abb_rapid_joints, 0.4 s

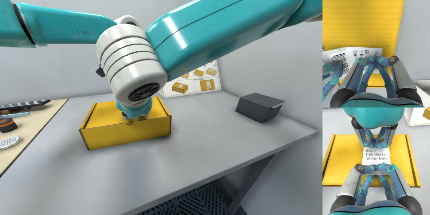R joints 89 13 -96 99 -148 74 61, 466 80 921, 71 21 -67, -27 -80 -53, 1, tips 0 -7 121, 7 0 121, 0 8 121, -8 0 121. L joints 74 24 -64 65 -106 92 114, 544 106 910, 0 3 -100, 49 87 3, 3, tips 0 8 121, 5 0 121, 0 -8 121, -7 0 121. Torso joints 469. Base. Head 0 29. Camera 167 0 1089, 88 0 -48, 0 -100 0
T_ROB_R: MoveAbsJ [88.7,12.8,-95.6,98.7,-147.5,74.4,61.1], vmax, fine, tool0;
T_ROB_R: g_MoveTo 1.0;
T_ROB_R: Set_thumb [0.0,-6.7,120.9];
T_ROB_R: Set_index [7.2,0.0,121.3];
T_ROB_R: Set_middle [0.0,7.6,120.7];
T_ROB_R: Set_ring [-7.8,0.0,120.6];
T_ROB_L: MoveAbsJ [74.4,24.2,-63.6,65.2,-106.3,91.6,113.6], vmax, fine, tool0;
T_ROB_L: g_MoveTo 2.6;
T_ROB_L: Set_thumb [0.0,7.9,120.9];
T_ROB_L: Set_index [5.0,0.0,121.2];
T_ROB_L: Set_middle [0.0,-8.1,120.9];
T_ROB_L: Set_ring [-7.2,0.0,120.9];
Set_torso [469.0];
Set_base [0.0,0.0,0.0];
Set_head [0.1,28.7];

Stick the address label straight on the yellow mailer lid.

T_ROB_R: MoveAbsJ [88.8,12.9,-95.5,98.6,-147.3,74.4,61.0], vmax, fine, tool0;
T_ROB_R: g_MoveTo 0.0;
T_ROB_R: Set_thumb [0.0,-1.8,117.9];
T_ROB_R: Set_index [-1.1,0.0,116.4];
T_ROB_R: Set_middle [0.0,2.6,117.9];
T_ROB_R: Set_ring [-4.6,0.0,118.8];
T_ROB_L: MoveAbsJ [72.7,24.7,-64.2,68.8,-106.5,91.6,116.2], vmax, fine, tool0;
T_ROB_L: g_MoveTo 0.3;
T_ROB_L: Set_thumb [0.0,-14.1,105.9];
T_ROB_L: Set_index [-26.0,0.0,95.2];
T_ROB_L: Set_middle [0.0,21.9,95.9];
T_ROB_L: Set_ring [23.8,0.0,95.5];
Set_head [-0.1,28.6];
